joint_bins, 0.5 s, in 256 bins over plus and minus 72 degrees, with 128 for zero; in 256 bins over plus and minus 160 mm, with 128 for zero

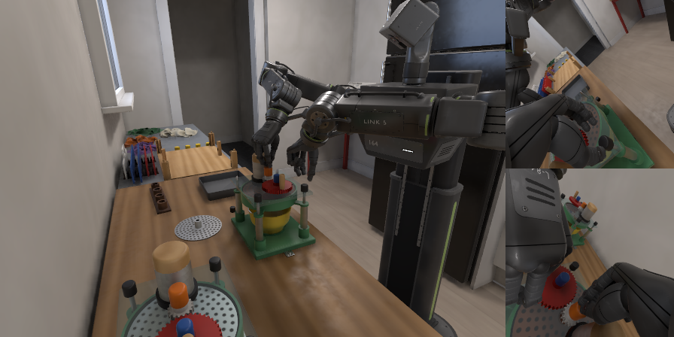R joints 121 45 -114 119 75 -59 64, 502 -116 224, 0 0 -100, 96 27 0, 0, tips 12 35 104, 19 41 105, 5 41 104, -8 35 48, -18 34 44. L joints 100 29 -94 99 120 -58 -36, 447 -25 207, 1 0 -100, 17 99 0, 30, tips 12 -18 104, 20 -61 106, 5 -61 106, -9 -34 55, -18 -33 50. Torso joints 693. Base. Camera 917 503 480, -48 -81 -34, -85 52 -5

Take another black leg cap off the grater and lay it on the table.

128 128 128 128 128 128 128 0 128 128 128 128 128 128 128 128 128 128 128 128 128 128 128 125 128 124 129 125 133 126 57 128 123 128 128 134 129 128 133 128 128 128 128 128 128 128 128 128 128 128
